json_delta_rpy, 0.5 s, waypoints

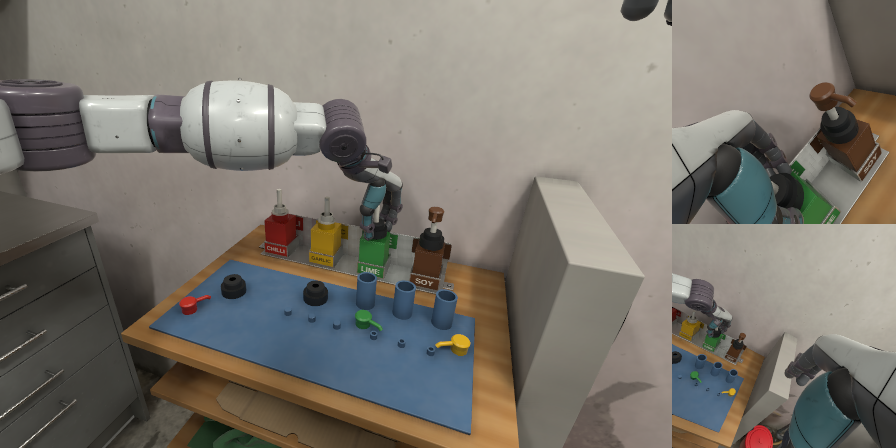R 521 -329 509, 0 0 -100, 100 0 0, 119, tips 21 -14 152, 30 130 154, 6 130 155. L 933 -35 117, 0 2 -100, -97 25 0, 41, tips 23 -26 153, 30 -86 154, 6 -87 154. Camera 255 -270 472, 80 40 -44, 46 -89 2

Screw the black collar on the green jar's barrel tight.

{"right": {"position": {"x": -0.6, "y": -0.6, "z": 0.2}, "thumb": {"thumb_x": -0.1, "thumb_y": 0.1, "thumb_z": 0.0}, "index": {"index_x": 0.0, "index_y": -0.1, "index_z": 0.0}}, "left": {"position": {"x": -1.3, "y": 0.2, "z": 1.2}, "rotation": {"roll": -1.1, "pitch": 0.4, "yaw": -40.2}, "grip": 0.22, "thumb": {"thumb_x": 1.0, "thumb_y": -25.0, "thumb_z": -5.8}, "index": {"index_x": -0.7, "index_y": 17.8, "index_z": -4.8}, "middle": {"middle_x": -0.3, "middle_y": 8.0, "middle_z": -2.6}}}
